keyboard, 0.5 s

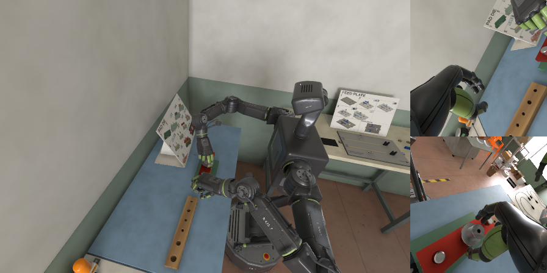R 55 770 689, 1 100 0, 32 -1 -95, 63, tips 15 8 124, 24 86 126, 6 86 125, -10 40 66, -21 39 59. L 15 656 413, -44 90 -2, 69 32 -65, 24, tips 15 -27 124, 24 -66 125, 6 -67 125, -10 -41 66, -21 -39 60. Base. Camera 1758, 4 66 75, 100 -6 0

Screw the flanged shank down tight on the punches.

R> f15 w1 q24 L> x1
